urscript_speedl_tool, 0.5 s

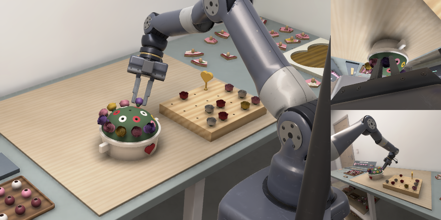R -49 769 1397, -21 81 -54, 98 21 -8, 21. Base. Camera 881, 2 50 87, 100 -3 0

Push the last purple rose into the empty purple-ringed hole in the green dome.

speedl(in_tool([-0.005, -0.002, 0.013, 0.00, 0.00, 0.00]), a=5)
rq_move(172)
set_base([0.000, 0.000, 0.000])
